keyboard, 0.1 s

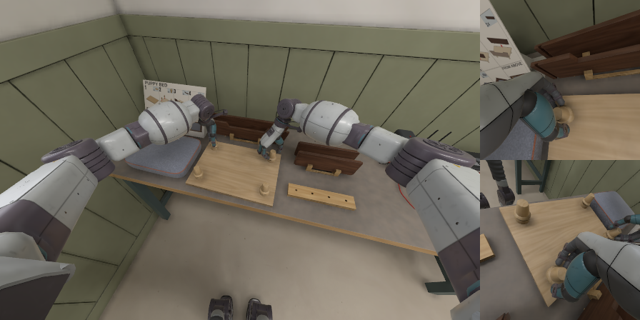R 174 627 577, 28 96 8, -92 30 -24, 45, tips 21 26 153, 34 91 154, 9 91 154. L -154 632 673, 8 95 -29, 22 -30 -93, 45, tips 21 -25 153, 34 -90 154, 9 -91 154. Base. Head 5 50. Camera 1526, 0 77 64, 100 0 0

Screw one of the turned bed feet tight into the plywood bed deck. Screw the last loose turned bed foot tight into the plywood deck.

R> d1 q12 L> q12
